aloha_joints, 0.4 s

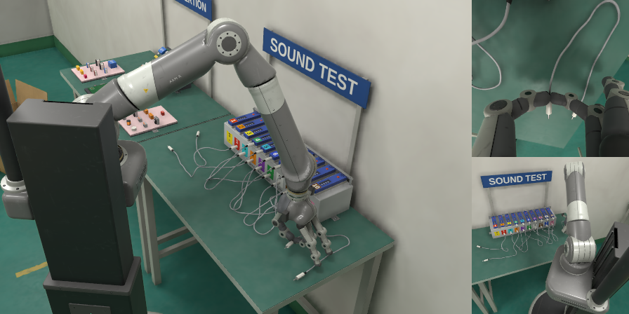R joints 67 56 -16 102 23 29 12, 144 -535 846, -2 -3 -100, -55 -83 4, 0, tips 0 -13 158, 30 103 173, 0 9 160, -30 101 173. Torso joints 889. Base. Camera -973 -443 1912, 82 7 -57, 9 -100 1
[1.177, 0.979, -0.282, 1.775, 0.397, 0.497, 0.214, 0.00, 0.000, -0.013, 0.158, 0.030, 0.103, 0.173, 0.000, 0.009, 0.160, -0.030, 0.101, 0.173, 0.889, 0.000, 0.000, 0.000]

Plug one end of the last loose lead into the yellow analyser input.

[1.140, 0.871, -0.330, 1.821, 0.345, 0.576, 0.209, 0.00, 0.000, -0.010, 0.156, 0.030, 0.100, 0.174, 0.000, 0.004, 0.157, -0.030, 0.100, 0.173, 0.889, 0.000, 0.000, 0.000]
